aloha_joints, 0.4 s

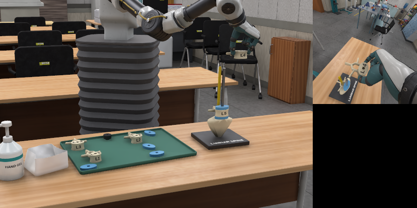R joints 53 43 63 71 -103 -27, 532 -450 353, -16 32 -94, 87 48 1, 30, tips 15 16 124, 15 77 125, 6 45 63, -10 43 56, -22 42 51. Torso joints 387. Base. Camera 490 -2029 575, -16 95 -26, 99 17 1
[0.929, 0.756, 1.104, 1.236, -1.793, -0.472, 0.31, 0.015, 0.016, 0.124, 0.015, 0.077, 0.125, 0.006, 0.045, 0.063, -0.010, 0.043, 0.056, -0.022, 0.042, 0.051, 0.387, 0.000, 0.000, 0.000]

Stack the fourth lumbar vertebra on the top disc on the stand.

[0.941, 0.740, 1.093, 1.217, -1.792, -0.473, 0.15, 0.016, 0.029, 0.122, 0.016, 0.064, 0.123, 0.006, 0.045, 0.063, -0.010, 0.044, 0.056, -0.022, 0.042, 0.050, 0.387, -0.001, -0.001, 0.000]
